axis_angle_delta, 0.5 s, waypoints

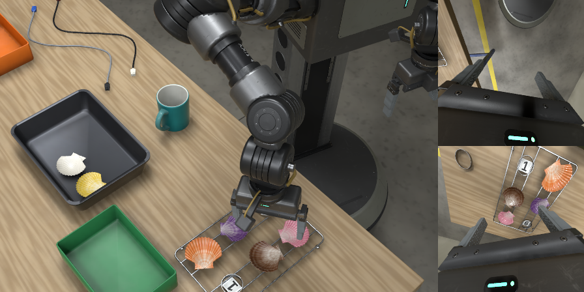R 507 -479 149, 4 7 -100, -66 -75 -8, 110. L 380 -72 194, 0 0 -100, 0 100 0, 110. Base. Camera 997 -795 1111, -57 25 -78, 41 91 -1

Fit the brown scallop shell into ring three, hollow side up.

right position: 0.0 0.0 0.2; rotation: 0.08 1.00 -0.04 0.2
left position: 0.0 0.0 0.0
base: 0.0 0.0 0.0
